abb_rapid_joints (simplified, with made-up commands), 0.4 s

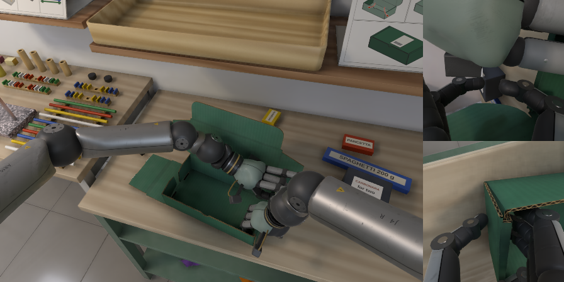R joints 102 52 -118 120 -53 -6 70, 483 -183 29, 17 24 -95, 7 96 26, 14, tips 0 -16 144, 23 16 146, 0 16 147, -23 15 146. L joints 74 13 -89 79 -29 19 58, 543 -228 112, -8 -89 -44, 11 44 -89, 17, tips 0 16 126, 23 -100 131, 0 -19 131, -23 -99 132. Torso joints 694. Base. Camera 142 -216 763, 61 27 -75, 35 -94 -6
T_ROB_R: MoveAbsJ [101.5,52.1,-117.8,120.2,-53.2,-6.4,69.6], v10, fine, tool0;
T_ROB_R: g_MoveTo 14.1;
T_ROB_R: Set_thumb [0.0,-16.2,144.3];
T_ROB_R: Set_index [23.0,16.4,146.1];
T_ROB_R: Set_middle [0.0,15.5,146.8];
T_ROB_R: Set_ring [-23.0,15.0,146.2];
T_ROB_L: MoveAbsJ [74.2,13.1,-89.1,78.5,-29.3,19.2,57.7], v10, fine, tool0;
T_ROB_L: g_MoveTo 17.0;
T_ROB_L: Set_thumb [0.0,16.1,126.2];
T_ROB_L: Set_index [23.0,-100.3,131.2];
T_ROB_L: Set_middle [0.0,-18.6,130.8];
T_ROB_L: Set_ring [-23.0,-99.0,132.3];
Set_torso [694.3];
Set_base [0.0,0.0,0.0];

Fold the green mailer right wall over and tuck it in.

T_ROB_R: MoveAbsJ [101.6,52.1,-117.8,119.8,-53.3,-6.0,69.4], v10, fine, tool0;
T_ROB_R: g_MoveTo 28.2;
T_ROB_R: Set_thumb [0.0,-23.5,144.3];
T_ROB_R: Set_index [23.0,23.3,146.1];
T_ROB_R: Set_middle [0.0,23.4,146.8];
T_ROB_R: Set_ring [-23.0,22.5,146.3];
T_ROB_L: MoveAbsJ [72.6,12.7,-89.6,76.6,-28.2,20.7,56.4], v30, fine, tool0;
T_ROB_L: g_MoveTo 38.9;
T_ROB_L: Set_thumb [0.0,37.9,132.6];
T_ROB_L: Set_index [23.0,-103.5,128.2];
T_ROB_L: Set_middle [0.0,-18.7,130.7];
T_ROB_L: Set_ring [-23.0,-102.4,129.2];
Set_torso [693.2];
Set_base [0.0,-0.2,0.0];
